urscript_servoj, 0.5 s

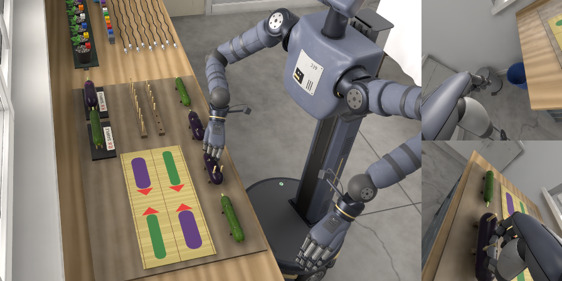R joints 35 37 -60 119 40 -60 5, 433 -30 823, 13 3 -99, 47 88 9, 0, tips 18 36 106, 19 53 108, 7 45 63, -10 42 56, -22 41 51. L joints 7 121 -36 116 78 -23 47, 428 511 973, 0 0 -100, -97 -22 0, 96, tips 15 12 123, 21 -106 124, 4 -106 125, -13 -107 122, -28 -104 102. Torso joints 680. Base. Camera 1068 981 2042, -37 -62 -69, -88 46 6
servoj([0.6064, 0.6454, -1.0510, 2.0807, 0.6944, -1.0398, 0.0814]) # right
rq_move(255) # right
set_thumb([0.018, 0.036, 0.106]) # right
set_index([0.019, 0.053, 0.108]) # right
set_middle([0.007, 0.045, 0.063]) # right
set_ring([-0.010, 0.042, 0.056]) # right
set_little([-0.022, 0.041, 0.051]) # right
servoj([0.1196, 2.1132, -0.6205, 2.0169, 1.3643, -0.3929, 0.8153]) # left
rq_move(0) # left
set_thumb([0.015, 0.012, 0.123]) # left
set_index([0.021, -0.106, 0.124]) # left
set_middle([0.004, -0.106, 0.125]) # left
set_ring([-0.013, -0.107, 0.122]) # left
set_little([-0.028, -0.104, 0.102]) # left
set_torso([0.680])
set_base([0.000, 0.000, 0.0000])

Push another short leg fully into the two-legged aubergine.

servoj([0.6181, 0.6617, -1.0322, 2.1142, 0.7140, -1.0615, 0.0978]) # right
rq_move(236) # right
set_thumb([0.018, 0.032, 0.106]) # right
set_index([0.018, 0.062, 0.108]) # right
set_middle([0.007, 0.044, 0.069]) # right
set_ring([-0.010, 0.041, 0.060]) # right
set_little([-0.021, 0.039, 0.054]) # right
servoj([0.1194, 2.1133, -0.6194, 2.0168, 1.3653, -0.3936, 0.8147]) # left
set_base([0.000, 0.000, 0.0001])
